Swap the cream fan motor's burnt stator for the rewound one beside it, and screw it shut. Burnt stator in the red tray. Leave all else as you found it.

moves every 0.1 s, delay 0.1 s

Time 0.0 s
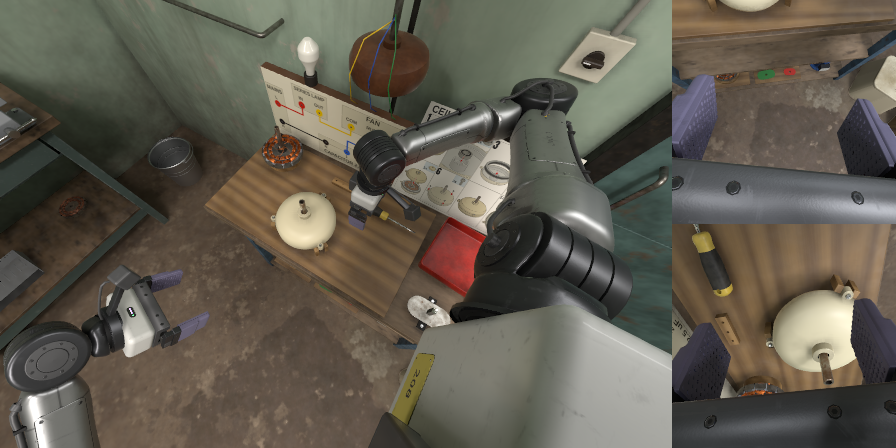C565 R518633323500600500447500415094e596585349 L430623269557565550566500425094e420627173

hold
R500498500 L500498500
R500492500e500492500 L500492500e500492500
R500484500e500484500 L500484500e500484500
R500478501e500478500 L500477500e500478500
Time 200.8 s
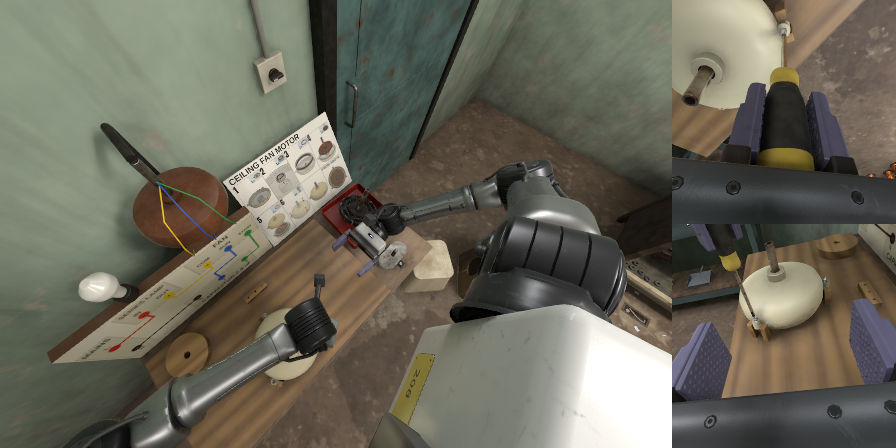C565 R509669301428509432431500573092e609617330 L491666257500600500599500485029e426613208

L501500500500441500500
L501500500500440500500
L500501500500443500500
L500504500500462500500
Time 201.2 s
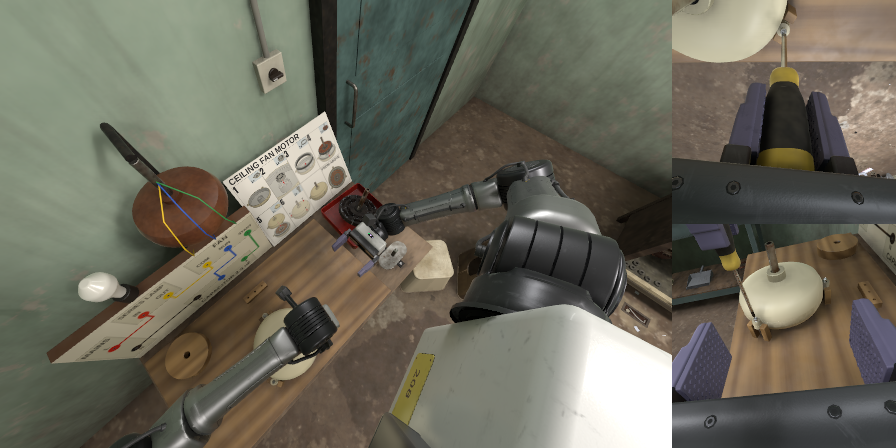C565 R509668301428509432431500573092e609617330 L491665257500600500582500557029e431624202

L500508500
L500506501
L500503500500500500500
hold
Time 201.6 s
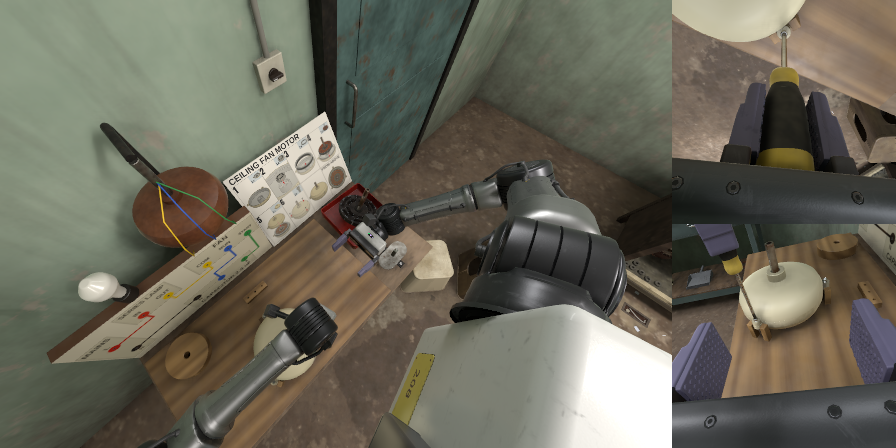C565 R509668301428509432431500573092e609617330 L491667257500600500549500587029e434629199

hold
L500503500500524500500
L500503500500549500500
L500503500500560500500
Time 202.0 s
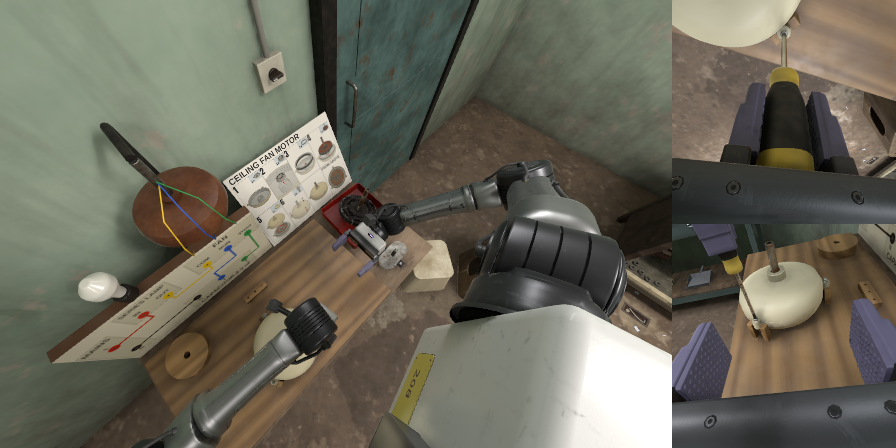C565 R509669301428509432431500573092e609617330 L491667257500600500567500574029e433628200

L500503499500561500500
L500503499500561500500e487468517
L500503499500561500500
L500503500500561500500
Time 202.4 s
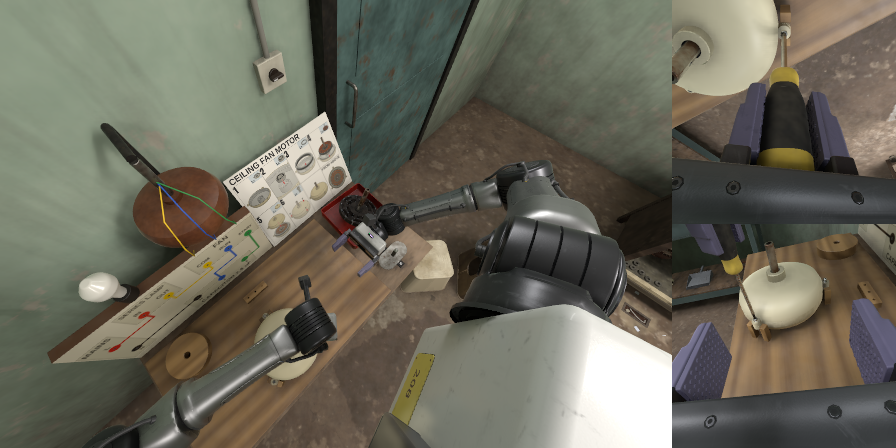C565 R509669301428509432431500573092e609617330 L491667257500600500600500497029e427616207

L500503500500561500500
L500503500500561500500
L500503500500561500500
L500503500500561500500e498470518
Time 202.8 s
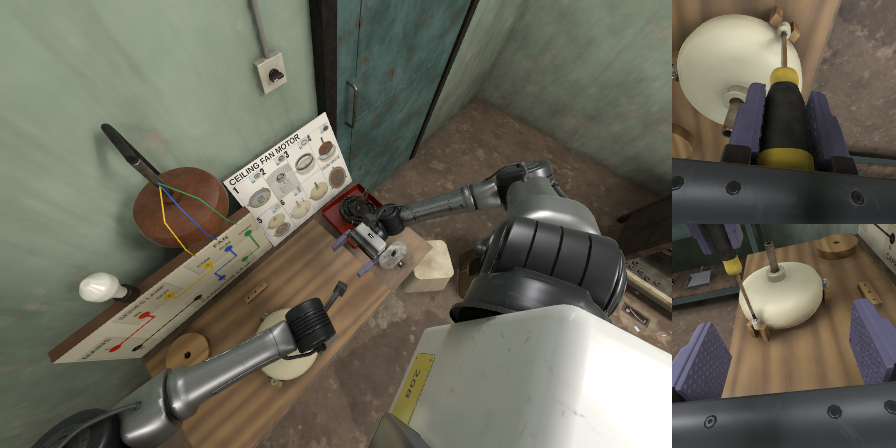C564 R508670301427509433432500574092e609619329 L489669257500600500561500421029e422605215

L500503500500561500500
L500503500500561500500
L500503500501561500500
L500503500500561500500
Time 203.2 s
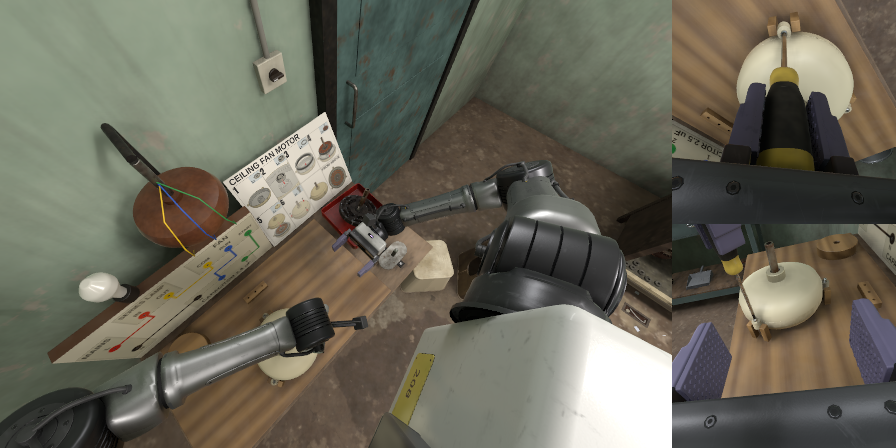C565 R509669301428509432431500573092e609617330 L491667257500600500480500402029e424592221

L501503500500561500500
L501503500500561500500e510473519
L501503500500560500500
L501503500500561500500
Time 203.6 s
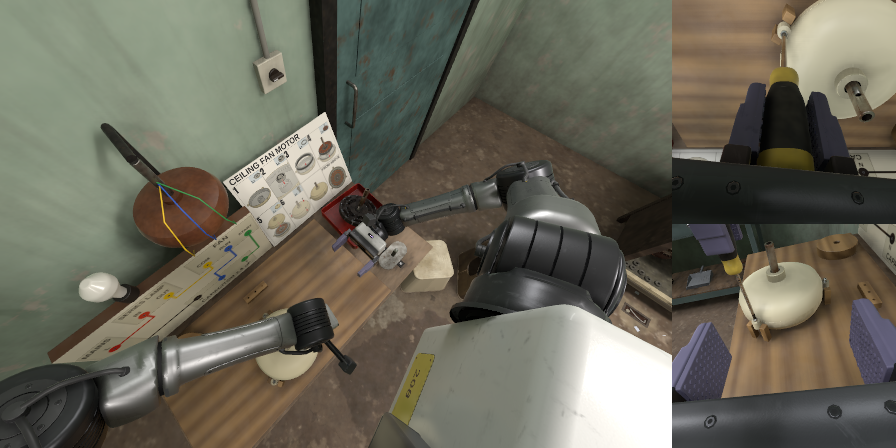C565 R509669301428509432431500573092e609617330 L491667258500600500412500452029e427581228

L501503499500561500500
L501503499501561500500e507486509
L501502499500557500500
L501498499500537500500e509485510
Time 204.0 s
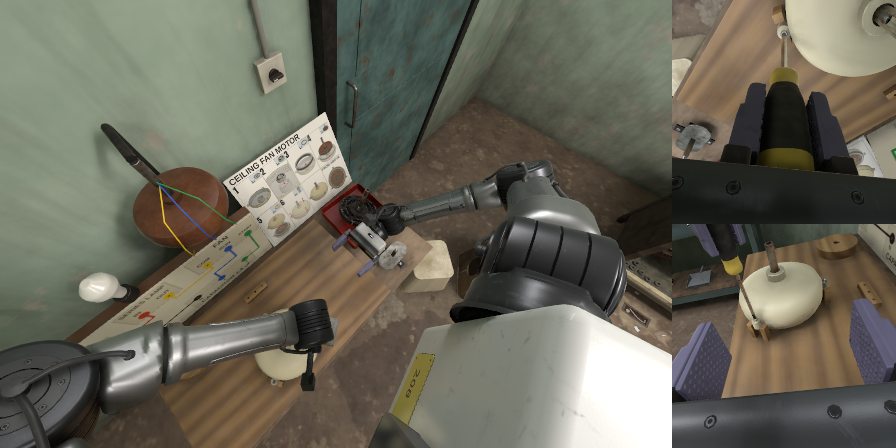C565 R509669301428509432431500573092e609617330 L491668257500600500406500535029e431572234

L500495500500511500500
L499494500500479500500
L498497500500454500500
L499500499500443500500
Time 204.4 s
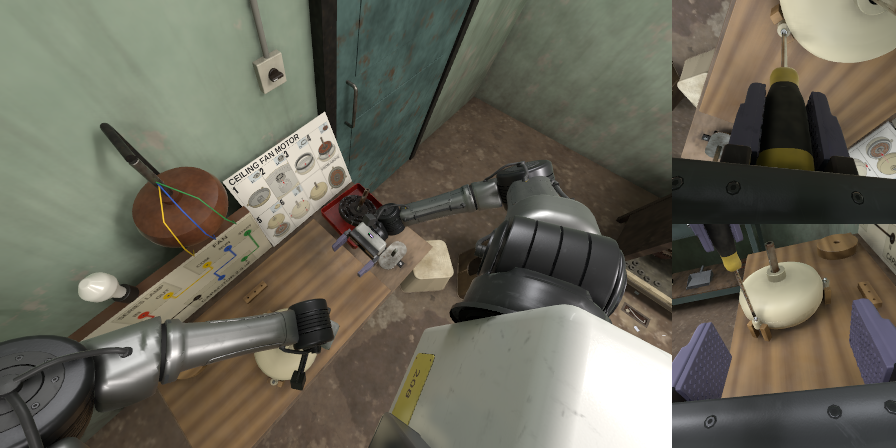C565 R509669301428509432431500573092e609617330 L491666258500600500406500534029e432568235

L500500500500441500500
L500500500500440500500e490522486
L499500500500441500500
L499500499501441500500
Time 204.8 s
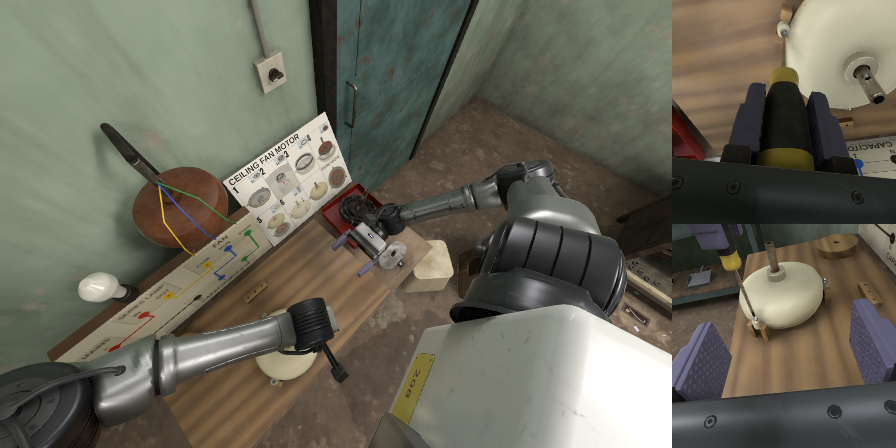C565 R509669301428509432431500573092e609617330 L491666257500600500413500451029e427578229

L500500499501441500500
L500500499500440500500
L500500500500440500500
L500500500500440500500
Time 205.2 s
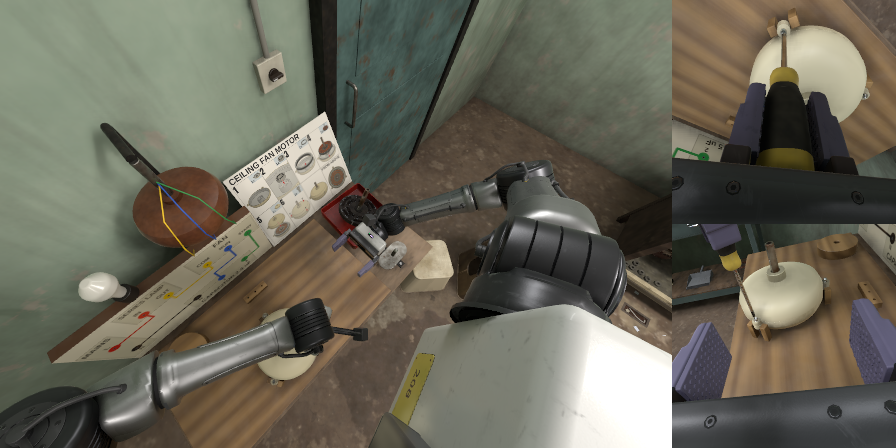C565 R509669301428509432431500573092e609617330 L491666257500600500481500402029e424589222

L501500499500441500500e499524486
L501500499500441500500
L500500500500440500500
L500501500501440500500
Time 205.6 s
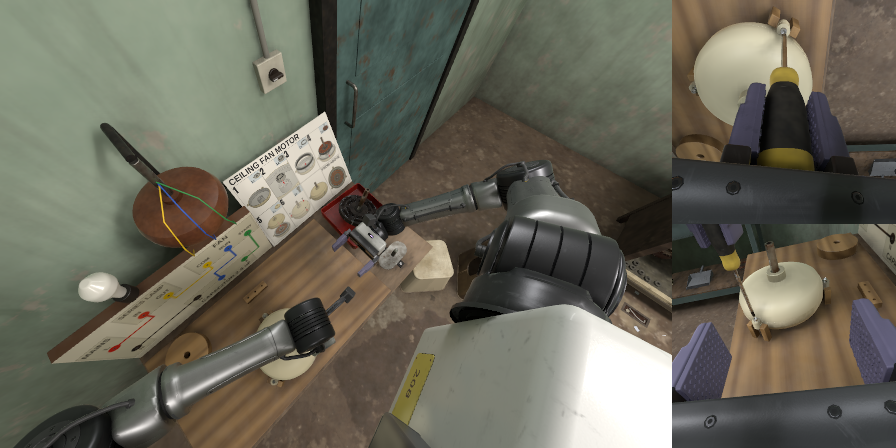C565 R509669301428509432431500573092e609617330 L491666257500600500562500422029e423600215

L501501499500440500500
L501500499500440500500
L501500500500441500500
L501500501500440500500
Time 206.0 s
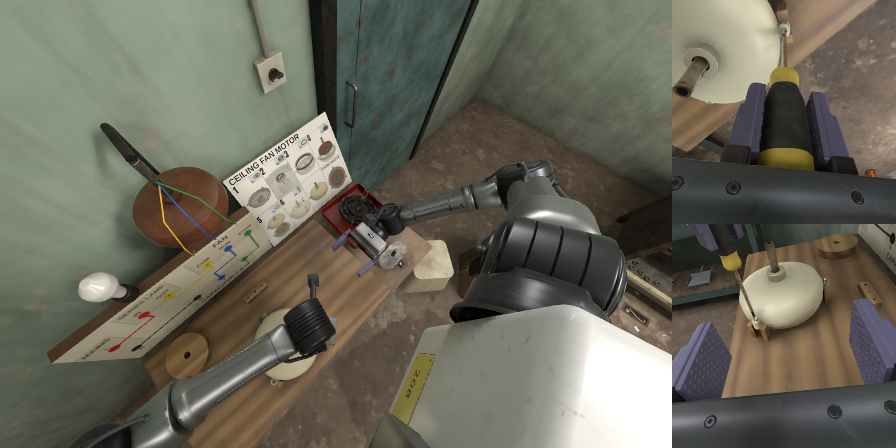C565 R509669301428509432431500573092e609617330 L491666257500600500600500498029e426612208

L501500501500440501500
L501500500500440501500e514526487
L501501500500445500500
L500504500500465500500
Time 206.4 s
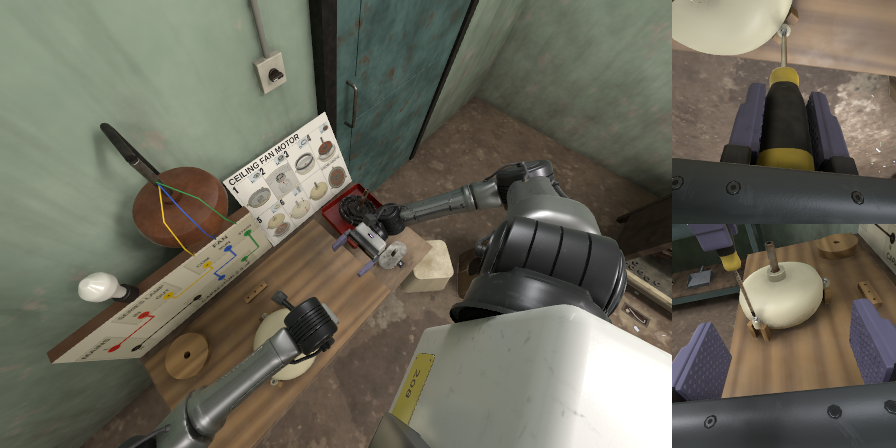C565 R509669301428509432431500573092e609617330 L491666257500600500567500575029e431625202

L500508500500486500500
L499506501
hold
hold
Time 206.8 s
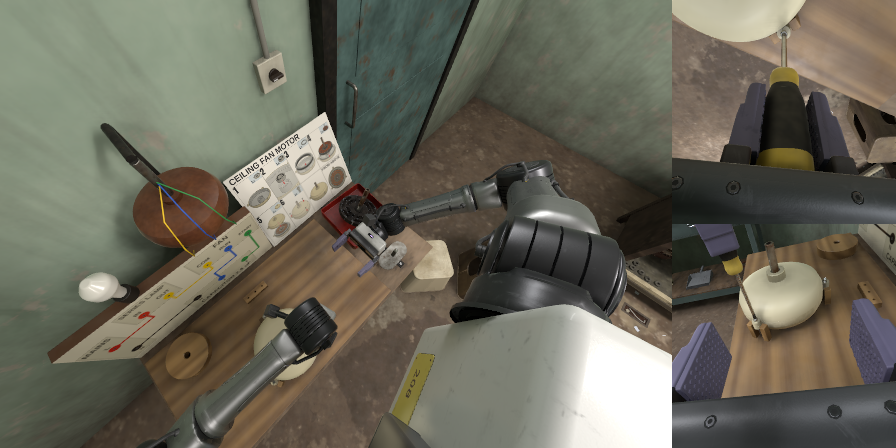C565 R509669301428509432431500573092e609617330 L491667257500600500549500587029e434629199

hold
L500503499500525500500
L500503499500549500500
L500503499500560500500
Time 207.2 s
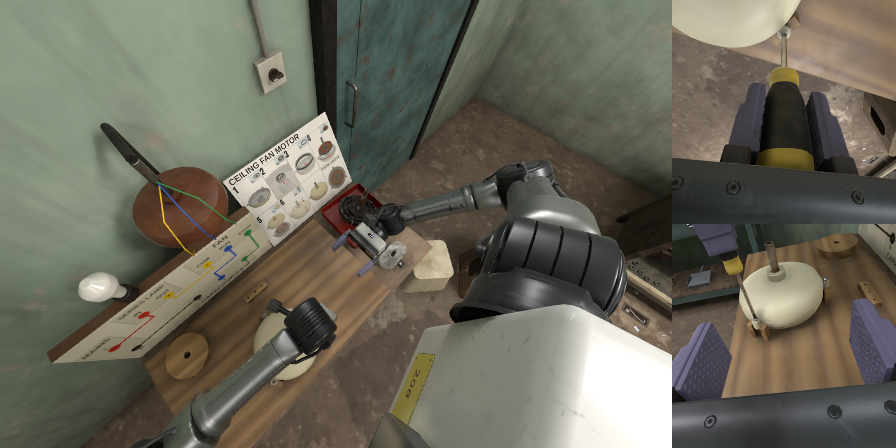C565 R509669301428509432431500573092e609617330 L491667257500600500567500574029e433628200

L500503499500560501500
L500503499500561501500
L500503500500561500500
L500503500500561500500
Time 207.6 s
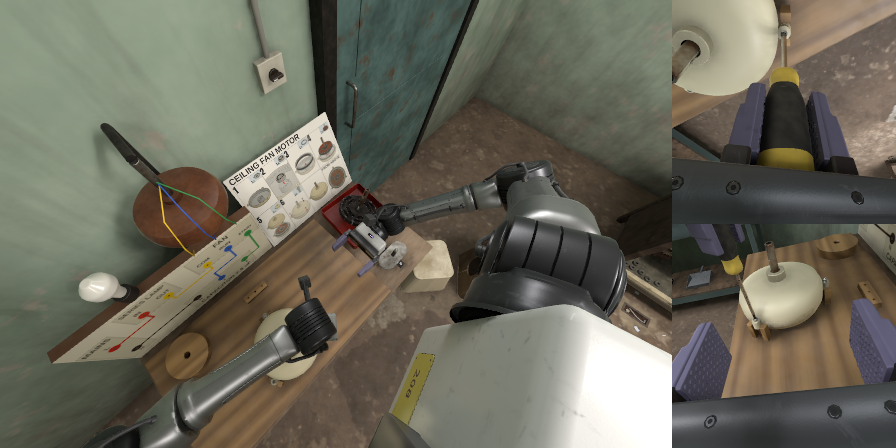C565 R509669301428509432431500573092e609617330 L491667257500600500600500497029e427616207

L500503500500561500500e493469518
L500503500500561500500
L500503500500561500500
L500503500501561500500
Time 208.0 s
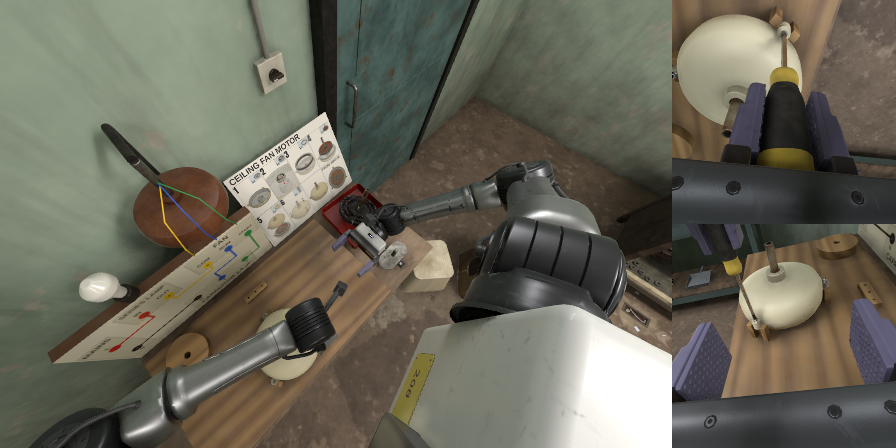C564 R508670301427509433432500574092e609619329 L489669257500600499561500421029e422605215

L500503500501561500500
L500503500500561500500
L501503500500561500500e506472520
L501503500500561500500
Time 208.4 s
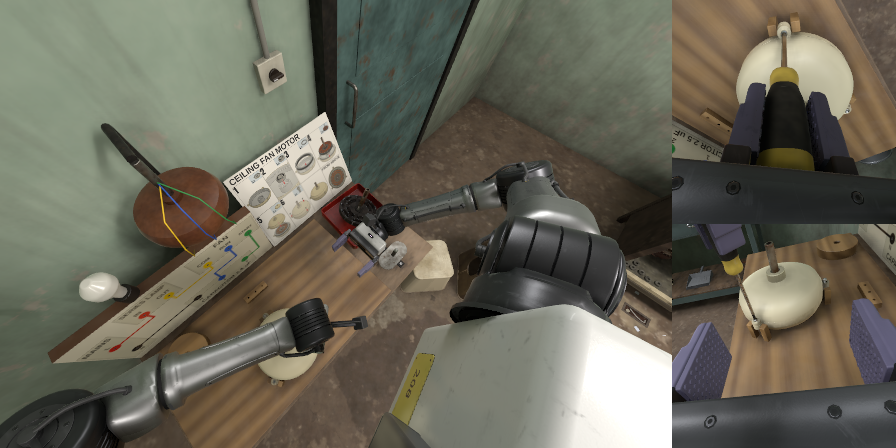C564 R508670301427509433432500574092e609619329 L489669257500600500479500402029e422594222

L501503500500561500500
L501503500500561500500
L501503500500561500500
L501503499500560500500e511474517
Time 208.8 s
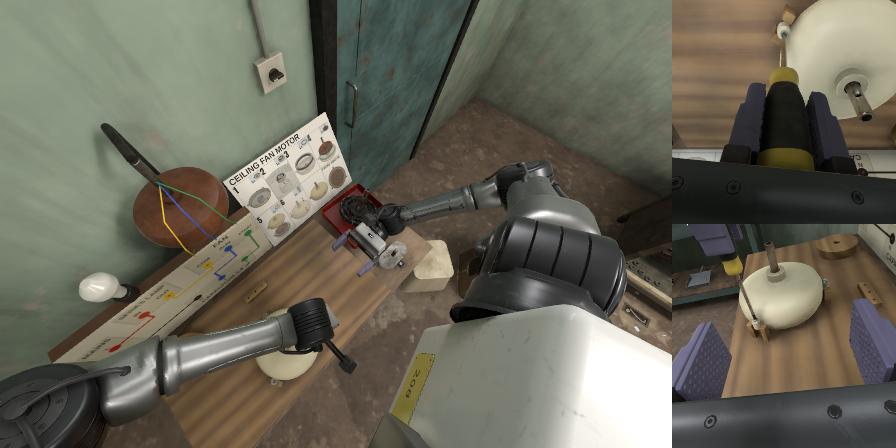C565 R509669301428509432431500573092e609617330 L491668258500600500413500451029e427581228

L501503499500559500500e510483513
L501503499500559500500e506492507
L501502499500558500500e500501500
L500499499500540500500
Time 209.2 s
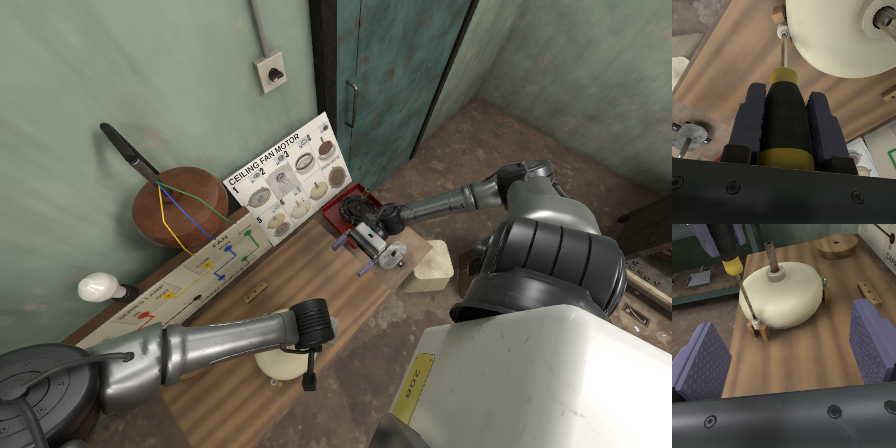C565 R509668301428509432431500573092e609617330 L491667258500600500403500523029e430573233

L500495500500514500500
L500494500500482500500
L499496500500456500500
L499499499500443500500
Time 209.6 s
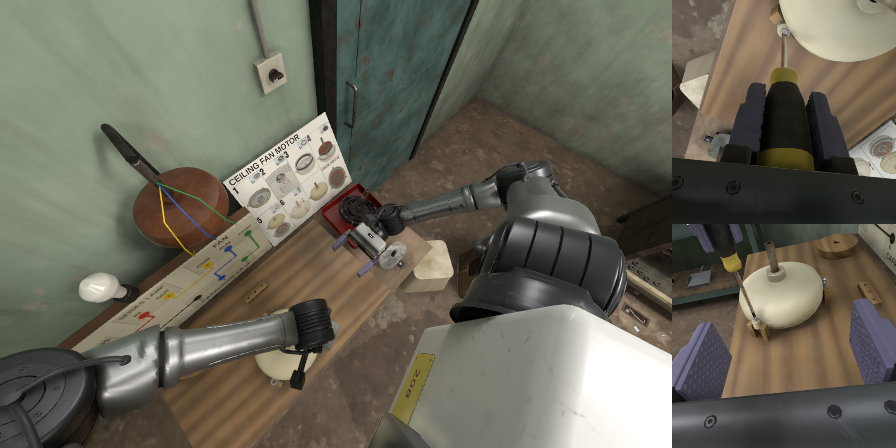C564 R508670301427509433432500574092e609619329 L490668258499600500408499538029e427575233

L499500500500440500500
L500501500500440500500
L500501500501440500500
L500500499501441500500
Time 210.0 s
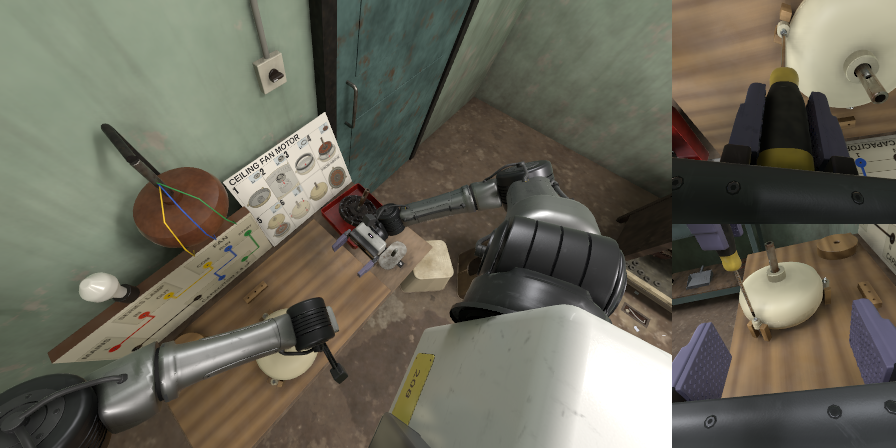C564 R508670301427509433432500574092e609619329 L490668258500600500411500454029e423586226

L499500499500441500500
L499500499500440500500
L500500500500440500500
L501500500501440500500
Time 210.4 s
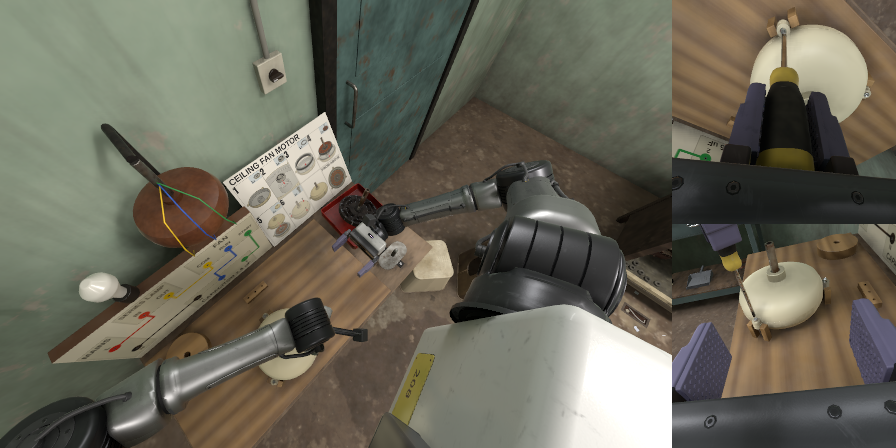C564 R508670301427509433432500574092e609619329 L489668257500600500478500403029e421597219

L500500500501441500500
L500500499500442500500
L500500499500442500500e504522488
L501500499500442500500e505519490
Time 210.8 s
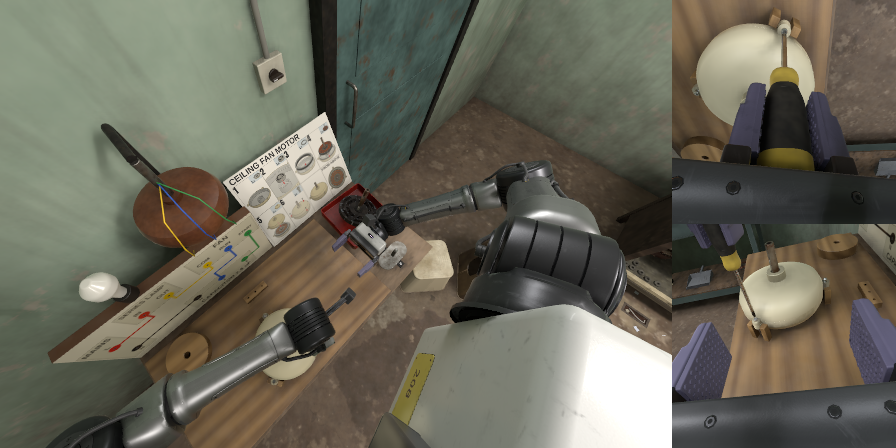C564 R508670301427509433432500574092e609619329 L489668257500600500559500419029e422609212

L501500500500441500500
L501500500500441500500
L501501500500440500500
L501500500500440500500
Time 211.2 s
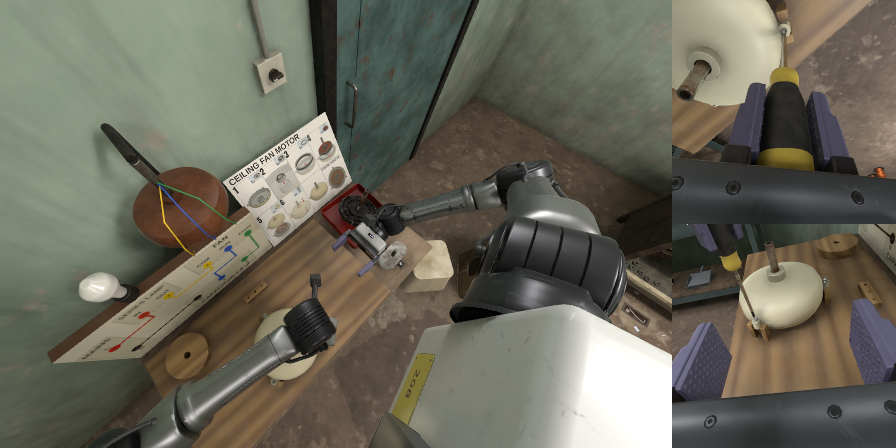C564 R508670301427509433432500574092e609619329 L490668257500600500600500492029e425618207

L501500500500441501500
L500500500500441501500
L501501501500442500500
L500504501500460500500e511516492
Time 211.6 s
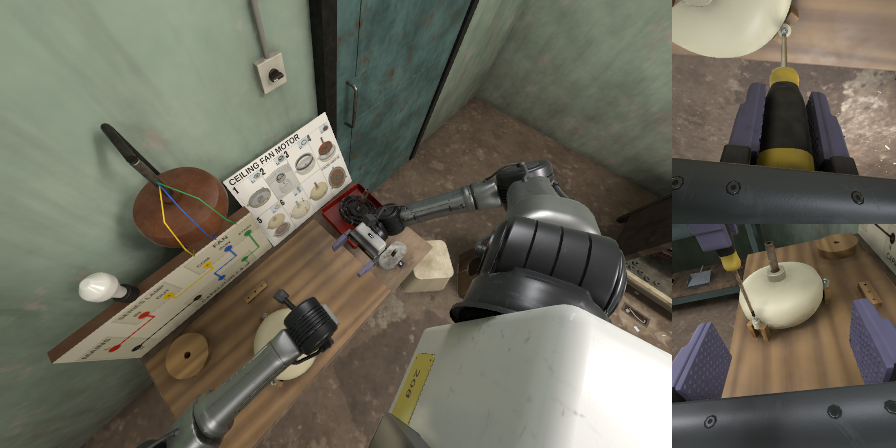C564 R508670301427509433432500574092e609619329 L490668257500600500571500571029e432631200

L500507500500483500500e501503498
L499506500e497497501
L500503500500500500500
hold
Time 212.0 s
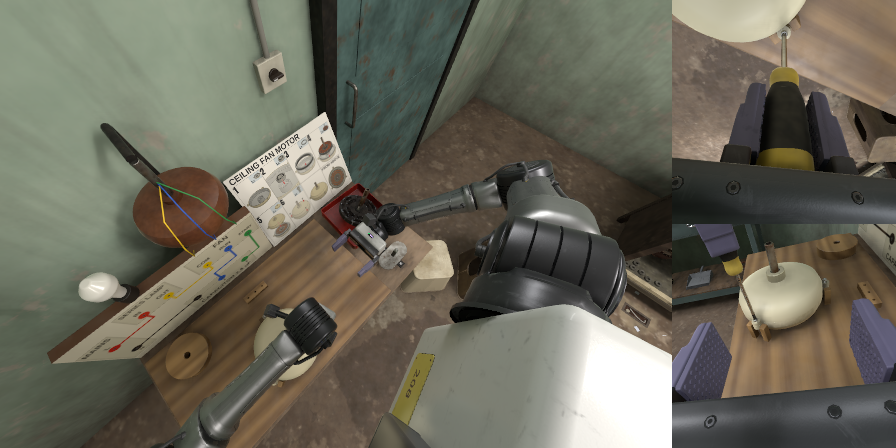C565 R509669301428509432431500573092e609617330 L491667257500600500549500587029e437632197

hold
L500503499500524500500
L500503499500549500500
L500503499500560500500
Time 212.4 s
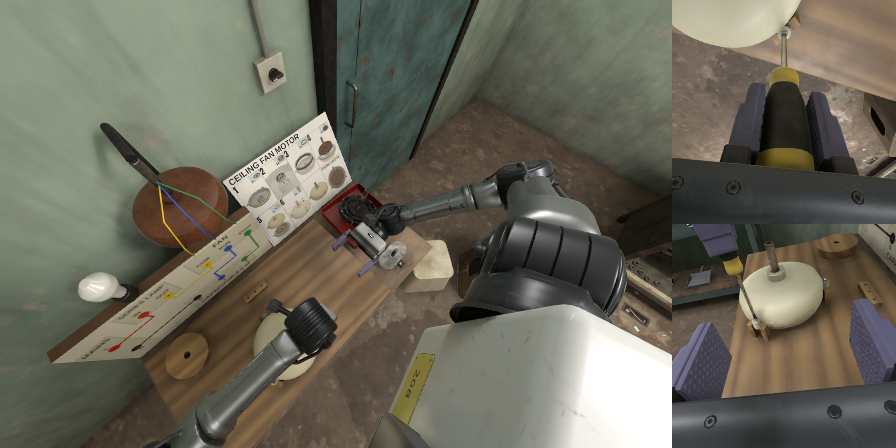C565 R509669301428509432431500573092e609617330 L491667257500600500567500574029e435631198

L500503499500561500500
L500503499500561500500
L500503499500561500500
L500503500500561500500
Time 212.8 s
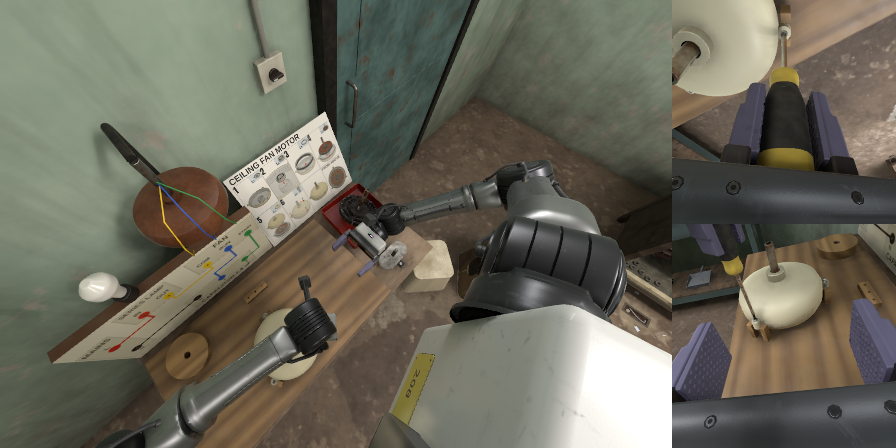C565 R509669301428509432431500573092e609617330 L491668257500600500600500497029e428619205

L500503500500561500500
L500503500500561500500e493469518
L500503499500561500500
L500503500500561500500
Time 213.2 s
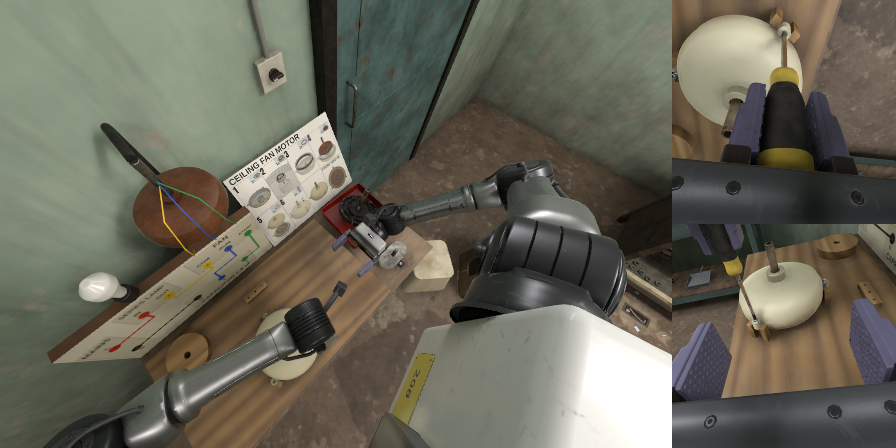C565 R509669301428509432431500573092e609617330 L491668257500600500562500422029e424607212

L500503500500561500500
L501503500500561500500
L501503500500561500500
L501503500500561500500e505472519
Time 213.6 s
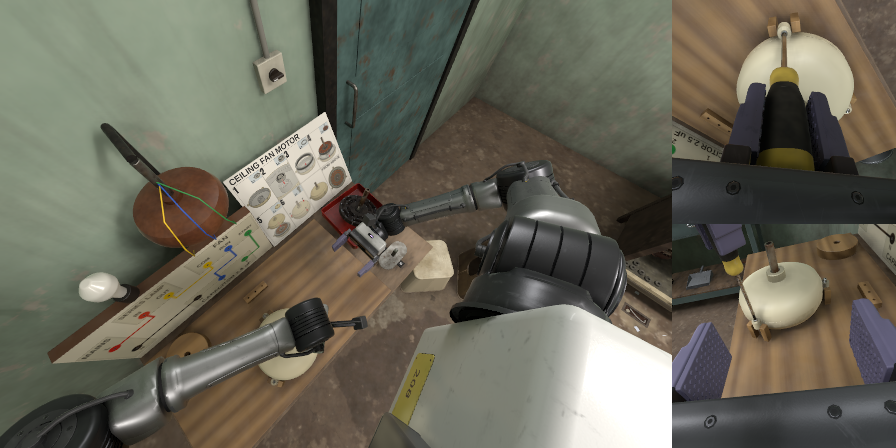C565 R509669301428509432431500573092e609617330 L491668257500600500481500402029e424595219

L501503500500561500500
L501503499500561500500
L501503499501561500500
L501503499500561500500
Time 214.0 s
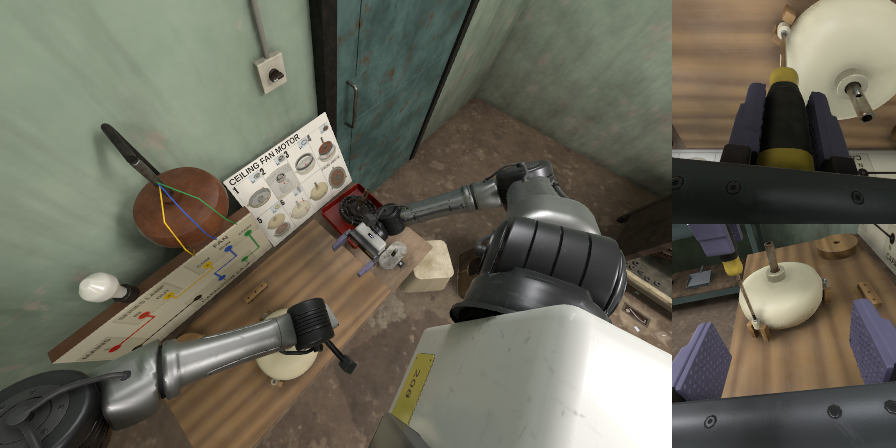C565 R509669301428509432431500573092e609618330 L491668258500600500412500452029e426583226

L501503500500561500500e514475519
L501503500500562500500e509484512
L501502499500557500500e506491507
L501498499501537500500
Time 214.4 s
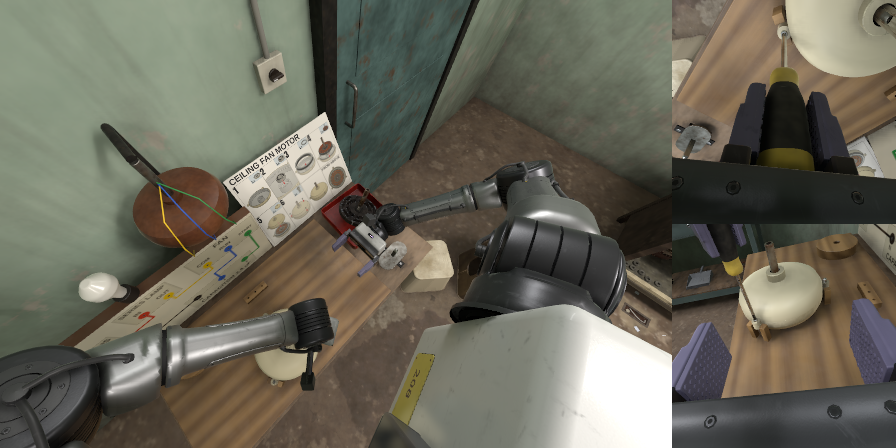C565 R509669301428509432431500573092e609617330 L491668258500600499406500535029e430574232

L500494499500511500500e504486505
L500494500500479500500e499497499
L499497500500455500500
L499500499500443500500
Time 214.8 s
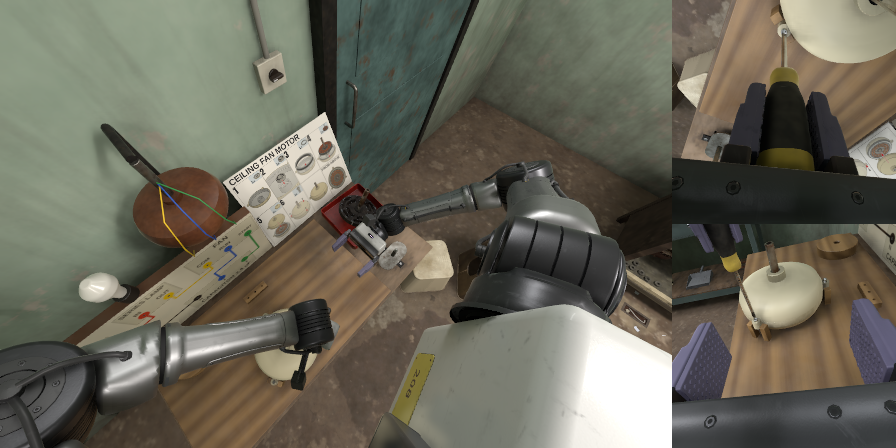C564 R508670301427509433432500574092e609619329 L490668258500600500407500536029e429572235

L499500499500440500500
L499501500500440500500
L499500500500440500500
L500500500500440500500
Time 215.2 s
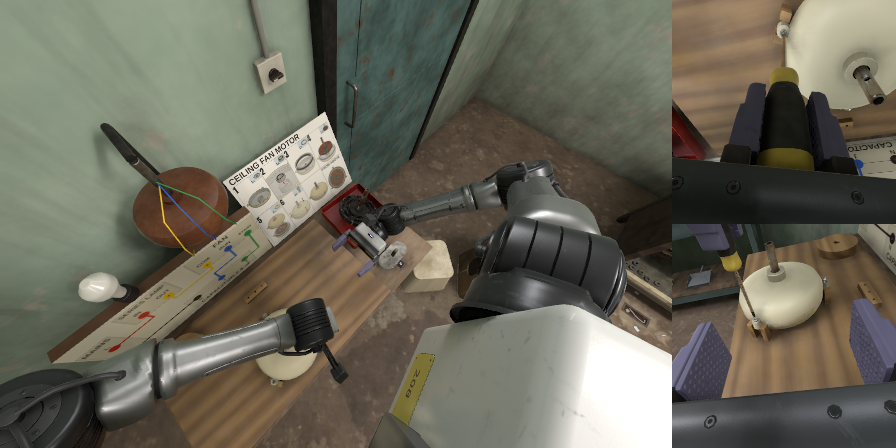C565 R509669301428509432431500573092e609617330 L491666257500600500413500451029e426581227

L500500500501441500500
L500500500501440500500
L500500499500440500500e498525485
L500500499500440500500
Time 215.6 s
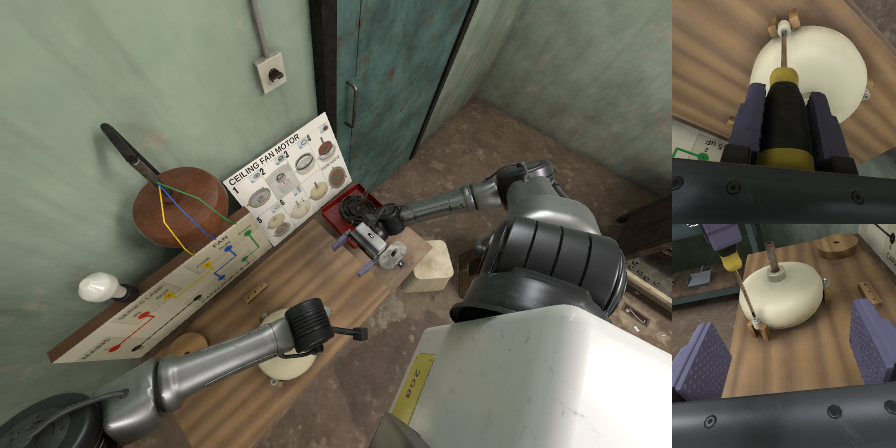C565 R509669301428509432431500573092e609617330 L491666257500600500481500402029e423593220

L500500499500441500500
L501501499500441500500
L501501499500440500500
L501500500500440500500
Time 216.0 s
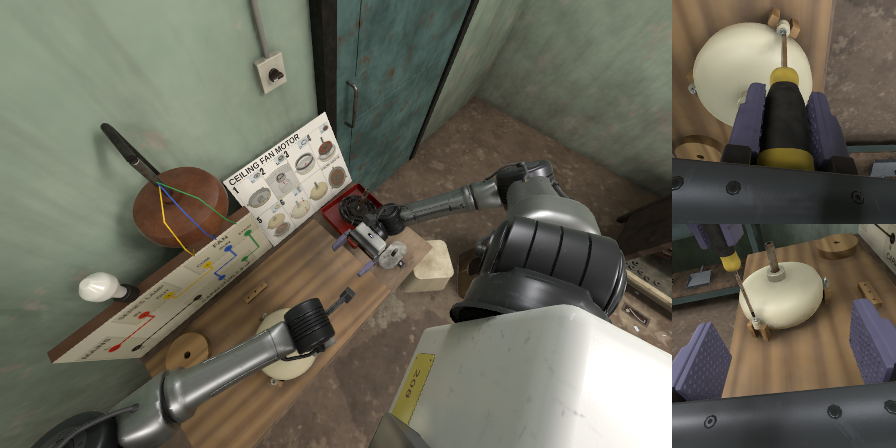C565 R509669301428509432431500573092e609617330 L491666257500600500562500422029e424604213

L500500500500440500500
L501500500500440501500
L501500500500440501500e510526487
L501500500500441500500
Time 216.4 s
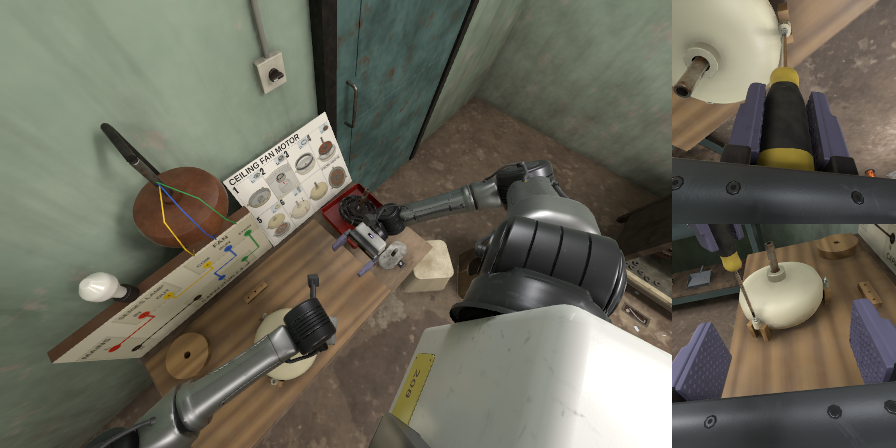C565 R509669301428509432431500573092e609617330 L491666257500600500600500498029e427616206

L500500501501441500500
L501500500500440500500
L501501500500444500500
L500505500500464500500e510514492
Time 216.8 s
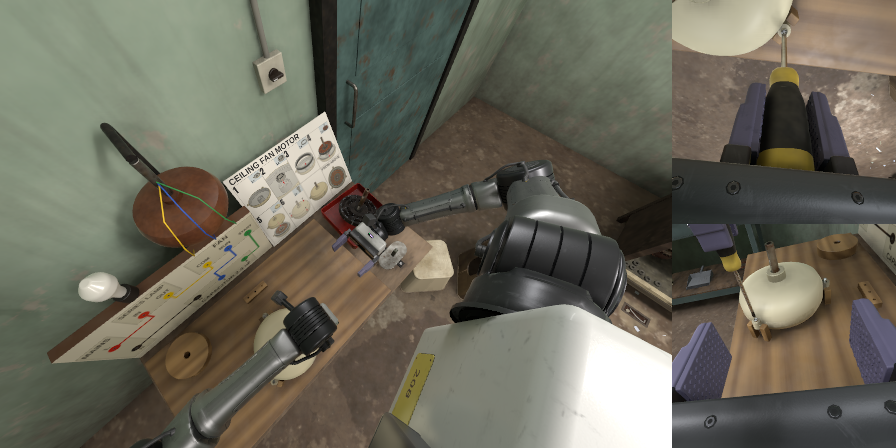C565 R509669301428509432431500573092e609617330 L491666257500600500566500575029e433628200

L500508500e501501499
hold
L500503500
hold
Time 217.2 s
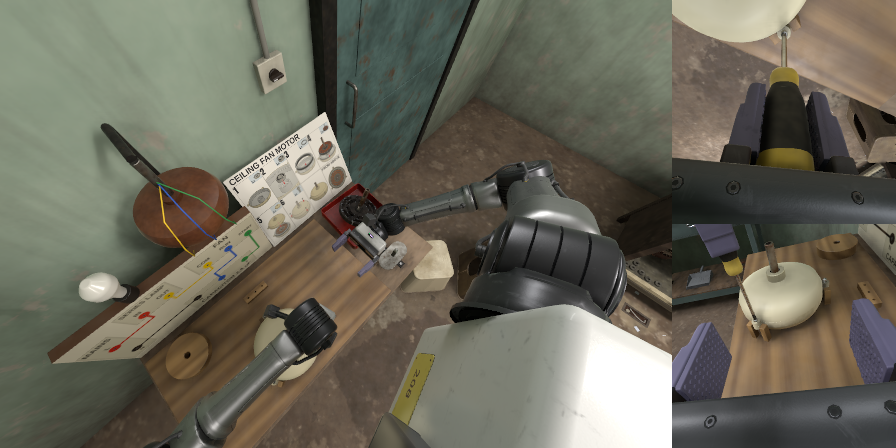C565 R509669301428509432431500573092e609617330 L491668257500600500549500587029e435631198

hold
L500503500500524500500
L500503500500549500500
L500503499500560500500
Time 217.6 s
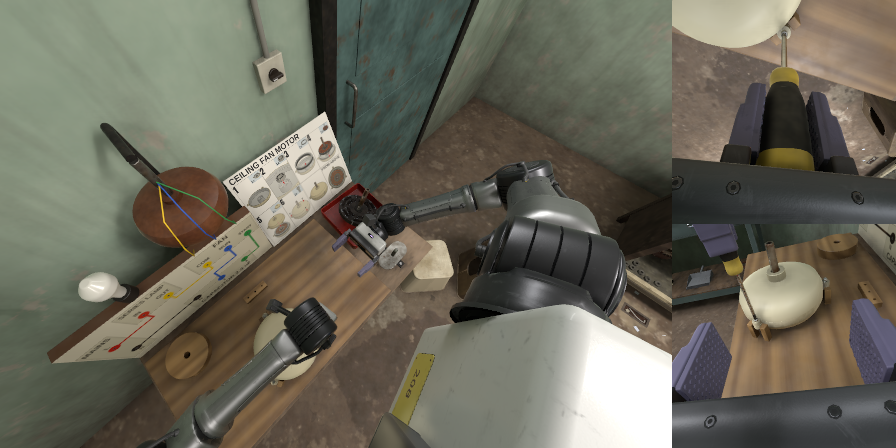C565 R509669301428509432431500573092e609617330 L491668257500600500567500574029e434629199

L500503499500561500500
L500503499500561500500
L500503499500561500500
L500503499500561500500
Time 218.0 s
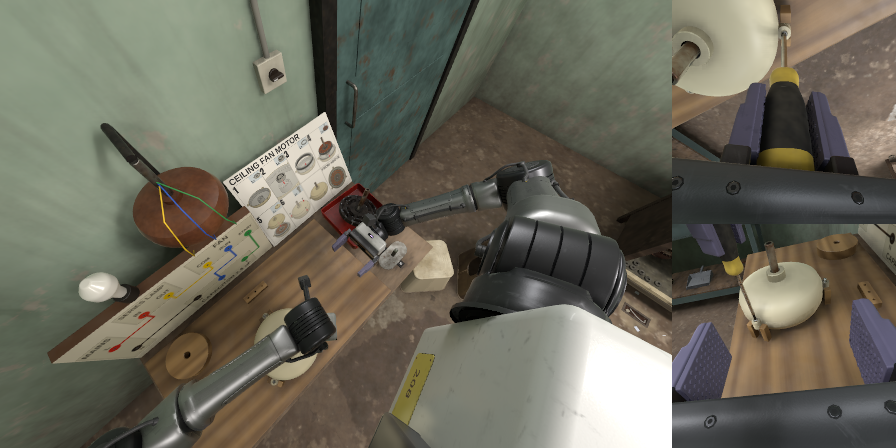C565 R509669301428509432431500573092e609617330 L491668257500600500600500497029e428617206

L500503499500561500500e493469519
L500503500500561500500
L500503500500561500500
L500503500500561500500
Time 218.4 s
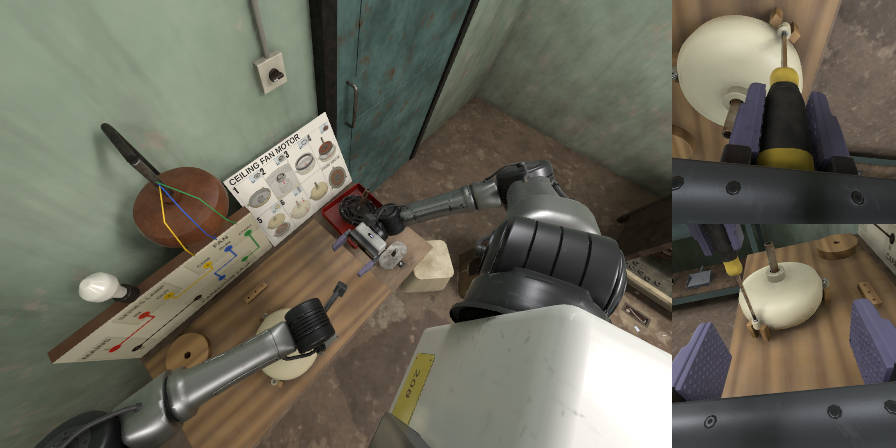C565 R509669301428509432431500573092e609617330 L491668257500600500562500422029e424605213

L500503500500561500500
L501503500500561500500
L501503500500561500500e504471519
L501503500500561500500
